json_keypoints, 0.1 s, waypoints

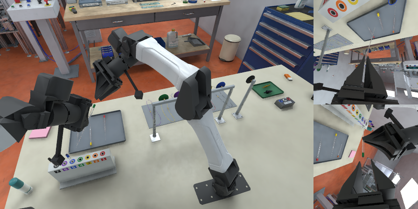R 375 69 250, -21 86 -47, -58 28 76, 28. L 315 133 193, 63 -30 -71, 54 83 13, 6. Camera -82 -20 647, 68 -17 -72, -24 -97 0
{"right": {"points": [399.7, -34.0, 305.9, 389.1, 62.4, 231.3, 360.9, 75.7, 268.2]}, "left": {"points": [239.7, 169.7, 278.3, 322.6, 144.2, 194.4, 308.3, 122.4, 191.0]}}

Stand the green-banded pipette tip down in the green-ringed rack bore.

{"right": {"points": [399.0, -33.4, 305.1, 388.9, 63.1, 230.4, 360.6, 76.4, 267.1]}, "left": {"points": [240.2, 169.4, 278.0, 322.6, 143.5, 193.8, 308.9, 122.8, 190.6]}}
